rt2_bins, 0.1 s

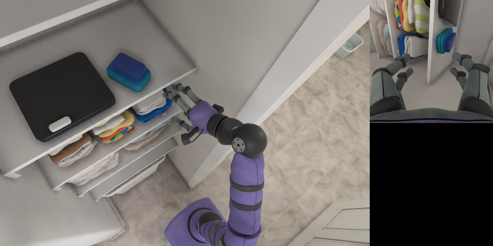R 430 -53 1617, 83 12 -54, 54 9 84, 84, tips 18 -50 147, 18 50 147, -18 50 147, -18 -50 147. Camera 201 160 2215, 26 -30 -92, -59 -80 9

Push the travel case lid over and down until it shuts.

0 127 128 128 128 128 128 19 128 123 128 128 133 128 128 133 128 128 124 128
